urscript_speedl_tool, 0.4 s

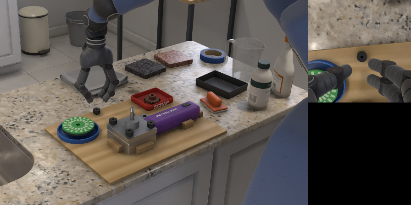R -155 782 1498, 0 100 -1, 86 0 51, 27, tips 0 -25 176, 15 24 178, -15 24 178. Base. Camera 1784, 2 47 88, 100 -4 0

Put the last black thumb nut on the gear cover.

speedl(in_tool([0.019, 0.003, 0.012, -0.01, -0.01, -0.27]), a=5)
rq_move(210)
set_thumb([0.000, 0.000, 0.000])
set_index([0.000, 0.000, 0.000])
set_middle([0.000, 0.000, 0.000])
set_base([0.000, 0.000, 0.000])
